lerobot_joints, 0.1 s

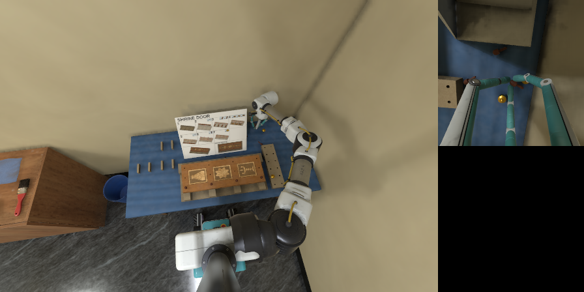R joints 74 39 -92 62 90 -70 45, 680 -351 43, 0 10 -99, 92 -40 -4, 10, tips 0 -8 199, 11 6 200, -14 7 200. Torso joints 452. Base. Camera 42 -18 1156, 43 -5 -90, -13 -99 0
{"j1.pos": 73.8, "j2.pos": 39.1, "j3.pos": -92.4, "j4.pos": 61.6, "j5.pos": 89.9, "j6.pos": -70.1, "j7.pos": 45.4, "grip.pos": 6, "thumb_x.pos": 0.0, "thumb_y.pos": -7.6, "thumb_z.pos": 199.0, "index_x.pos": 10.7, "index_y.pos": 5.6, "index_z.pos": 199.8, "middle_x.pos": -13.6, "middle_y.pos": 6.8, "middle_z.pos": 199.6, "t1.pos": 452.5, "forward.pos": 0.0, "left.pos": 0.0, "turn_left.pos": 0.0}

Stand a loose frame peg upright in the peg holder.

{"j1.pos": 73.8, "j2.pos": 39.1, "j3.pos": -92.4, "j4.pos": 61.4, "j5.pos": 90.0, "j6.pos": -70.2, "j7.pos": 45.3, "grip.pos": 0, "thumb_x.pos": 0.0, "thumb_y.pos": -6.8, "thumb_z.pos": 198.7, "index_x.pos": 7.9, "index_y.pos": 5.3, "index_z.pos": 199.2, "middle_x.pos": -10.0, "middle_y.pos": 5.5, "middle_z.pos": 198.2, "t1.pos": 452.5, "forward.pos": 0.0, "left.pos": 0.0, "turn_left.pos": 0.0}
